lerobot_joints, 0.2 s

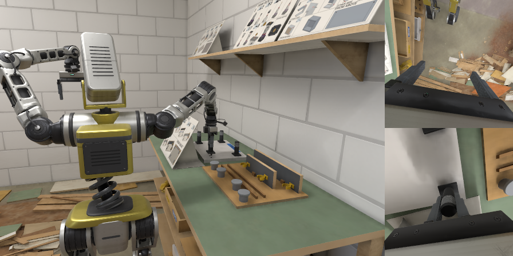R joints -43 130 -7 67 -34 60 69, 420 -573 937, 0 0 -100, -100 7 0, 28. L joints 154 29 -122 89 -37 99 -132, 373 153 1246, 0 0 -100, 0 100 0, 110. Torso joints 401. Base. Camera -951 -53 1371, 94 -27 -22, -28 -96 1
{"right_j1.pos": -43.2, "right_j2.pos": 129.6, "right_j3.pos": -6.8, "right_j4.pos": 67.2, "right_j5.pos": -33.7, "right_j6.pos": 59.6, "right_j7.pos": 68.7, "right_grip.pos": 25, "left_j1.pos": 154.4, "left_j2.pos": 29.4, "left_j3.pos": -121.8, "left_j4.pos": 88.7, "left_j5.pos": -37.4, "left_j6.pos": 99.5, "left_j7.pos": -132.2, "left_grip.pos": 100, "t1.pos": 400.6, "forward.pos": 0.0, "left.pos": 0.0, "turn_left.pos": 0.0}

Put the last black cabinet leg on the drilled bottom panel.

{"right_j1.pos": -44.4, "right_j2.pos": 129.0, "right_j3.pos": -6.7, "right_j4.pos": 68.3, "right_j5.pos": -34.1, "right_j6.pos": 56.9, "right_j7.pos": 69.1, "right_grip.pos": 16, "left_j1.pos": 154.5, "left_j2.pos": 29.4, "left_j3.pos": -121.8, "left_j4.pos": 88.8, "left_j5.pos": -37.4, "left_j6.pos": 99.5, "left_j7.pos": -132.2, "left_grip.pos": 100, "t1.pos": 400.6, "forward.pos": 0.2, "left.pos": 0.0, "turn_left.pos": 0.0}
